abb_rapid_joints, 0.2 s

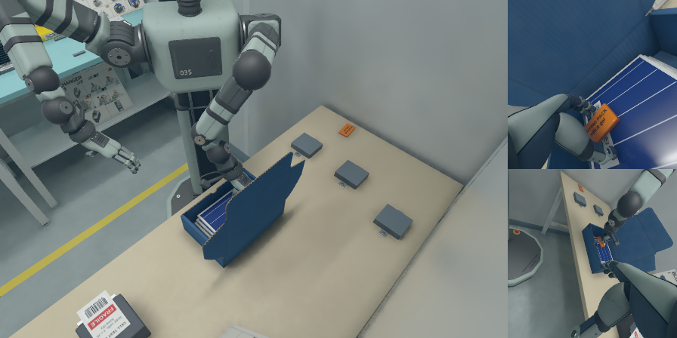R joints 169 43 -14 135 9 -22 -99, 336 -274 1000, -4 -14 -99, 35 93 -14, 81, tips 13 -31 89, 18 110 89, 3 111 91, -11 111 88. L joints 106 -15 39 101 69 6 72, 443 88 847, 1 0 -100, -64 -76 0, 63, tips 12 -1 104, 20 -76 105, 5 -77 104, -8 -34 54. Torso joints 774. Base. Camera 1018 -18 1710, -63 14 -76, 20 98 2
T_ROB_R: MoveAbsJ [169.3,43.1,-14.2,134.6,9.2,-22.0,-99.1], vmax, fine, tool0;
T_ROB_R: g_MoveTo 80.6;
T_ROB_R: Set_thumb [13.0,-31.1,89.0];
T_ROB_R: Set_index [17.8,110.3,89.5];
T_ROB_R: Set_middle [3.2,110.9,90.7];
T_ROB_R: Set_ring [-10.8,111.2,87.6];
T_ROB_L: MoveAbsJ [106.2,-14.8,39.1,101.2,68.6,6.1,71.7], vmax, fine, tool0;
T_ROB_L: g_MoveTo 63.3;
T_ROB_L: Set_thumb [12.5,-0.7,104.1];
T_ROB_L: Set_index [19.9,-76.3,105.1];
T_ROB_L: Set_middle [5.3,-76.9,104.3];
T_ROB_L: Set_ring [-8.1,-33.9,54.4];
Set_torso [773.6];
Set_base [0.0,0.0,0.0];

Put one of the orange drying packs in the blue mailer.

T_ROB_R: MoveAbsJ [169.5,43.0,-14.3,134.8,9.2,-21.9,-99.1], vmax, fine, tool0;
T_ROB_R: Set_thumb [13.1,-31.3,88.9];
T_ROB_R: Set_index [17.7,110.4,89.4];
T_ROB_R: Set_middle [3.3,110.0,91.3];
T_ROB_R: Set_ring [-10.7,111.1,87.8];
T_ROB_L: MoveAbsJ [110.5,-13.6,41.6,104.6,69.6,4.0,72.0], vmax, fine, tool0;
T_ROB_L: g_MoveTo 54.0;
T_ROB_L: Set_thumb [13.0,-10.2,104.2];
T_ROB_L: Set_index [19.9,-72.9,105.1];
T_ROB_L: Set_middle [5.3,-73.0,105.0];
T_ROB_L: Set_ring [-8.1,-34.0,54.6];
Set_base [0.0,0.1,0.0];
